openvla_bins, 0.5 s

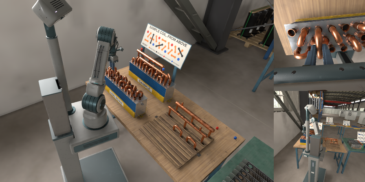R -199 -189 1597, -5 78 63, 62 52 -59, 14. Base. Camera 1097, 6 -77 -64

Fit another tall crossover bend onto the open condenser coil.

128 127 127 128 128 128 79 128 128 128
